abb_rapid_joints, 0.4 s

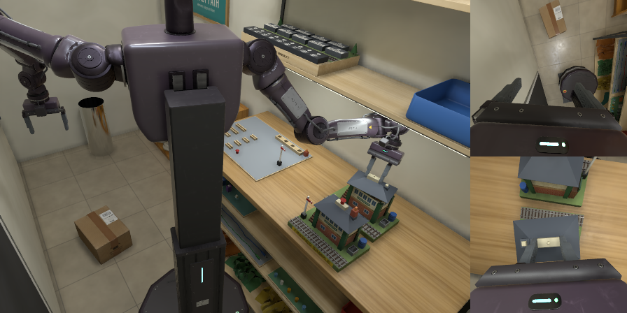R joints -23 33 83 56 50 -114 101, -85 -684 185, -17 29 -94, 86 51 1, 43. L joints -49 121 12 95 -48 17 118, 436 460 243, 0 0 -100, 0 -100 0, 110. Torso joints 930. Base. Camera -808 142 941, 76 -28 -59, -31 -95 5
T_ROB_R: MoveAbsJ [-23.5,33.5,82.8,56.4,50.1,-114.2,100.8], vmax, fine, tool0;
T_ROB_R: g_MoveTo 43.2;
T_ROB_L: MoveAbsJ [-48.7,121.2,12.4,95.1,-48.1,16.7,118.5], vmax, fine, tool0;
T_ROB_L: g_MoveTo 110.0;
Set_torso [929.7];
Set_base [0.0,0.0,0.0];

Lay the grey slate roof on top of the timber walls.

T_ROB_R: MoveAbsJ [-22.3,38.4,85.4,47.8,52.3,-113.6,107.2], vmax, fine, tool0;
T_ROB_R: g_MoveTo 33.7;
